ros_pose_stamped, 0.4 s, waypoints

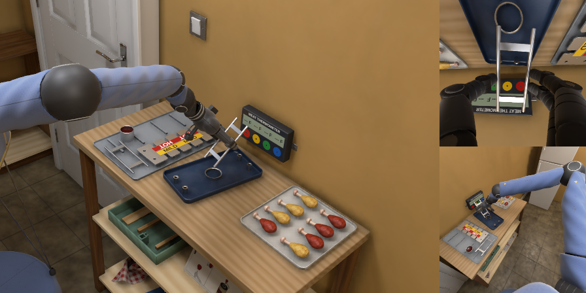R 911 -30 131, 57 31 -76, -48 88 0, 61, tips 0 -42 176, 15 42 178, -15 42 177. Base. Camera 699 -1429 1103, 11 81 -58, 99 -9 6
pose: {position: {x: 0.9106, y: -0.0300, z: 0.1307}, orientation: {x: -0.230, y: 0.908, z: 0.086, w: 0.338}}
gripper: {position: 0.0615}
thumb: {thumb_x: 0.0000, thumb_y: -0.0423, thumb_z: 0.1759}
index: {index_x: 0.0152, index_y: 0.0416, index_z: 0.1781}
middle: {middle_x: -0.0152, middle_y: 0.0418, middle_z: 0.1775}
base: {forward: 0.0000, left: 0.0000, turn_left: 0.000}

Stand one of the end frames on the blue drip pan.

pose: {position: {x: 0.9283, y: -0.0389, z: 0.1260}, orientation: {x: -0.223, y: 0.899, z: 0.094, w: 0.365}}
gripper: {position: 0.0466}
thumb: {thumb_x: 0.0000, thumb_y: -0.0187, thumb_z: 0.1701}
index: {index_x: 0.0152, index_y: 0.0220, index_z: 0.1744}
middle: {middle_x: -0.0152, middle_y: 0.0222, middle_z: 0.1735}
